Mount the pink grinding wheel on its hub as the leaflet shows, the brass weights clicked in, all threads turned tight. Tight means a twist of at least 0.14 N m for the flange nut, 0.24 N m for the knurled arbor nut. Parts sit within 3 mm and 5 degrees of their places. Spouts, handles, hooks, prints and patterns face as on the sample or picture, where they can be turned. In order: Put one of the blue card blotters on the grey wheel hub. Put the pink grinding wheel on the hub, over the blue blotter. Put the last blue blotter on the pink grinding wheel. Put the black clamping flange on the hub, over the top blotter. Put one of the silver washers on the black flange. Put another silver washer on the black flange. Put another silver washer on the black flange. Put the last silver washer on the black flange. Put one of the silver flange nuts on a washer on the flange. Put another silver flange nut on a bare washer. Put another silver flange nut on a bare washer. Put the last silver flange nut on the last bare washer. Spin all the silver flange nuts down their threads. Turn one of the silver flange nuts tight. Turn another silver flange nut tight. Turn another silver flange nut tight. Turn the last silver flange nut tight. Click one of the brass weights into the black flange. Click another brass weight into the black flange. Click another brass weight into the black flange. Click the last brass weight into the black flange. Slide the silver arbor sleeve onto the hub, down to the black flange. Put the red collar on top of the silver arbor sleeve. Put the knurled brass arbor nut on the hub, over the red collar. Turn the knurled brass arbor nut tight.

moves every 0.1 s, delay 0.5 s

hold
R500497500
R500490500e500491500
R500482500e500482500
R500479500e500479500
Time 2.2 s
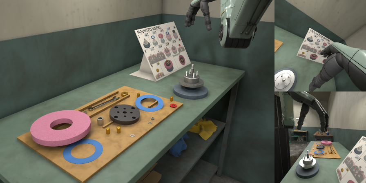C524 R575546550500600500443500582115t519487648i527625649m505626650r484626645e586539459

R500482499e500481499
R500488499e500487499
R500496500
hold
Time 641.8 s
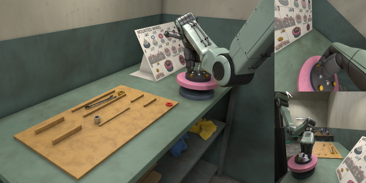C524 R567594530502600500561499580001t521540648i522568650m508554575r486552567e574560423

Rt500499500i500501500
R500500500
Rt500497500i499503500
hold
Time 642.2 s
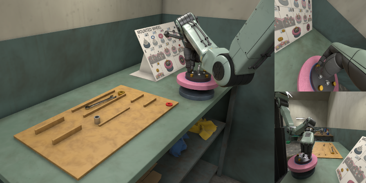C524 R567594530502600500561499580002t521540648i522569651m508554575r486552567e574560423

Rm500500501r500500501
Ri500503500m500500502r500498505
R500497500t500501500m500499509r500496508
R500492500t499502500m500499506r500497508
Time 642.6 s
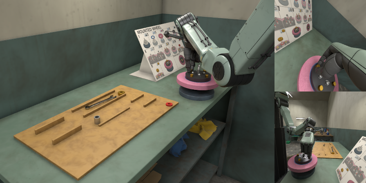C524 R567594530502600500561499580005t521538648i521570651m508554575r486552567e574560423

R500489499m499499509r500499507
R499489498501500500500t499501500m499500506r500500505
R498492498502500500500m500500506
hold
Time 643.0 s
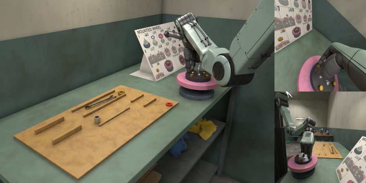C524 R567594530502600500561499580009t520536648i521573651m508554576r486552568e574560423

hold
hold
Rt500503500i500495499
Rt500504500i500493499
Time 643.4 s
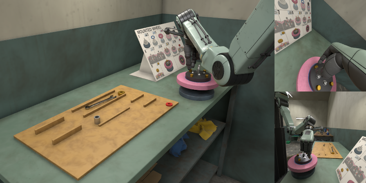C524 R567590530502600501561498580007t520537648i521575651m508552586r486549578e573559424

Rt500504500
Rt500504500i501496500
Rt500504500i501497500
Rt500504500i501497500
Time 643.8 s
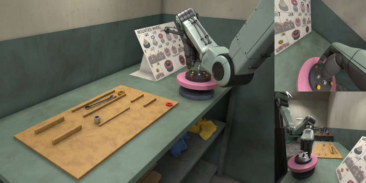C524 R567589530502600502561497579007t519537648i521575651m508553589r486549579e573560423

Rt500504500i500496500
Rt500504500
Rt500504500i500497500
Rt499504500
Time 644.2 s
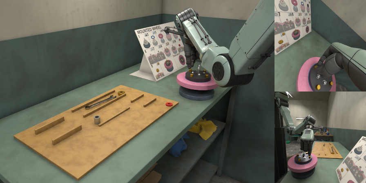C524 R567589530502600502561497579000t520542648i522568650m508553589r486549579e573560423

R500502500t500503499i501496499
R500506500t501511496i502488496m500500497r500500498
R500508499t501505498i501494498m500499496r500500496
R500508500t500503499i500496499
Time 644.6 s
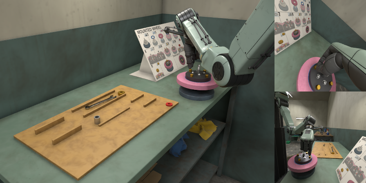C524 R567589530502600502561497579000t520547649i522564650m508553589r486549579e573560423

R500508500m500500496r500500497
R500511499t501512496i502488496r500501497
R500514499t503521492i504479491m500500497r500501497
R500516499t503526490i505476489m500500496r500501497
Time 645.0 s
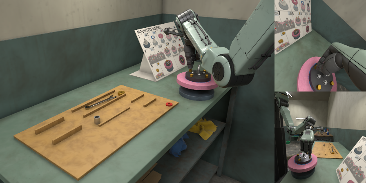C524 R567591530502600502561497579000t520549648i522563650m508553588r486549578e573560423

R499517499r500501497
Rm500500496r500501497
Rm500501497r500501497
Rm500501497r500501497
